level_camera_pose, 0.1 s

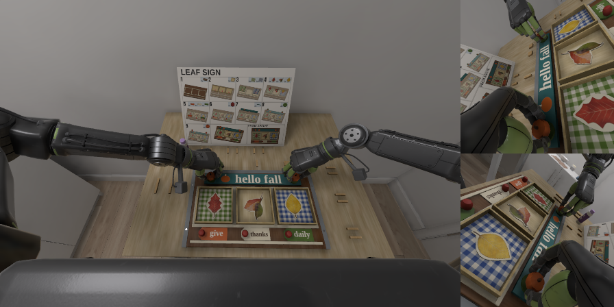R 232 557 277, 0 100 -2, -100 0 -4, 23, tips 16 28 124, 25 65 125, 5 67 125, -10 42 56, -22 41 51. L -70 554 280, 0 100 3, -93 1 -38, 24, tips 16 -27 124, 24 -66 126, 6 -66 125, -10 -43 56, -22 -42 51. Base. Head 0 56. Camera 1405, 0 83 56, 100 0 0
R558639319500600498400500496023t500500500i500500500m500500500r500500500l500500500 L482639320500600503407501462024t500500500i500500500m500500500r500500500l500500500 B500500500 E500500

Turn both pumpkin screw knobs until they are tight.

R558639319499600499401499514008t501518495i497490497m500491496 L482639320499600502402500479009t501480494i498512497m500508497r500501500l501501500 E501500
